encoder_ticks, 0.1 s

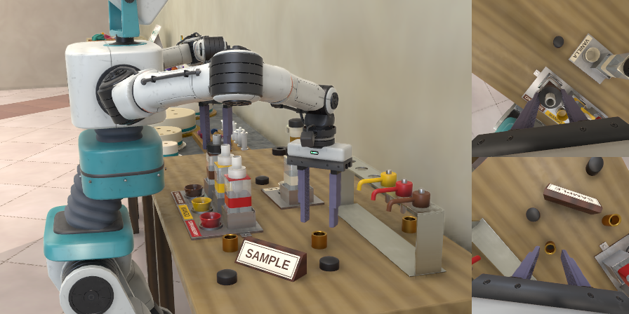R joints 113 58 -124 108 -82 74 1, 437 -305 885, 0 0 -100, -70 71 0, 56. L joints 95 36 -83 131 100 -95 -38, 301 110 963, 0 0 -100, 73 -68 0, 54. Torso joints 340. Base. Camera -25 -1520 1364, 22 94 -25, 97 -23 -3
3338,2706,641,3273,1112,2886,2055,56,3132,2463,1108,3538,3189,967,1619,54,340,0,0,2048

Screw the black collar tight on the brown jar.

3338,2706,641,3273,1113,2886,2055,56,3131,2462,1109,3537,3187,966,1598,44,340,0,0,2048
